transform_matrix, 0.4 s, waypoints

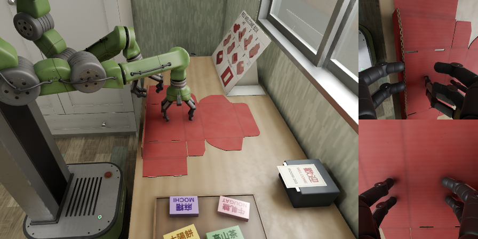R 545 26 17, 0 0 -100, -100 0 0, 78, tips 19 -48 147, 18 46 146, -18 57 146, -18 -48 146. L 437 109 78, 32 0 -95, 95 -1 32, 44, tips 19 31 131, 18 -29 130, -18 -29 131, -18 31 130. Base. Camera 500 -739 646, 5 76 -65, 100 -6 0
right matrix: -0.004 -1.000 0.005 0.545 -1.000 0.004 0.003 0.026 -0.003 -0.005 -1.000 0.017; gripper: 0.078; thumb: 0.019 -0.048 0.147; index: 0.018 0.046 0.146; middle: -0.018 0.057 0.146; ring: -0.018 -0.048 0.146
left matrix: 0.008 0.946 0.324 0.437 1.000 -0.008 0.000 0.109 0.002 0.324 -0.946 0.078; gripper: 0.044; thumb: 0.019 0.031 0.131; index: 0.018 -0.029 0.130; middle: -0.018 -0.029 0.131; ring: -0.018 0.031 0.130
base: 0.000 0.000 0.000

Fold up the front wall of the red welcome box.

right matrix: -0.007 -1.000 0.021 0.536 -1.000 0.007 0.003 0.014 -0.003 -0.021 -1.000 0.029; gripper: 0.126; thumb: 0.019 -0.063 0.147; index: 0.018 0.077 0.143; middle: -0.018 0.064 0.146; ring: -0.018 -0.068 0.146
left matrix: 0.008 0.938 0.347 0.379 1.000 -0.008 -0.001 0.141 0.002 0.347 -0.938 0.077; gripper: 0.036; thumb: 0.019 0.024 0.131; index: 0.018 -0.028 0.130; middle: -0.018 -0.028 0.131; ring: -0.018 0.022 0.130
